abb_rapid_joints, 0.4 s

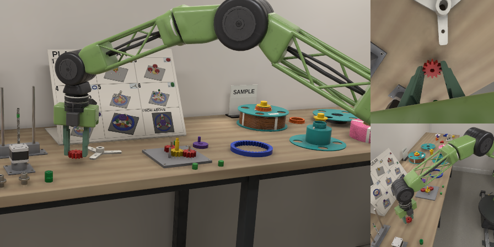R joints -8 59 56 0 65 76, 1105 144 23, 0 0 -100, -93 -37 0, 38. Torso joints 523. Base. Camera 183 1369 521, 42 -87 -25, -89 -45 6
MoveAbsJ [-7.9,59.4,55.5,-0.1,65.0,75.9], vmax, fine, tool0;
g_MoveTo 38.5;
Set_torso [523.4];
Set_base [0.0,0.0,0.0];

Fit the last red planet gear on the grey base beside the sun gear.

MoveAbsJ [-4.7,51.4,72.5,-0.1,55.8,83.1], vmax, fine, tool0;
g_MoveTo 29.4;
Set_base [0.0,-0.1,0.0];
